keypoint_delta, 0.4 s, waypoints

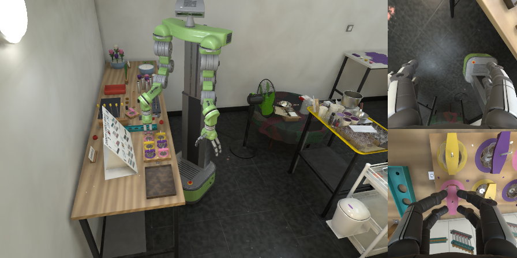R -281 1036 1391, 0 100 0, 21 0 -98, 16, tips 19 -16 147, 18 16 146, -18 16 147, -18 -16 147. L 121 979 1162, 0 100 0, -81 0 59, 126, tips 18 74 147, 18 -74 147, -18 -74 147, -18 74 147. Base. Camera 1122, 2 58 81, 100 -4 0

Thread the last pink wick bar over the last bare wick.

R500514500503500486497500514t500504499i500496499m500494498r500505498 L500499500499501501499501501 B500500500
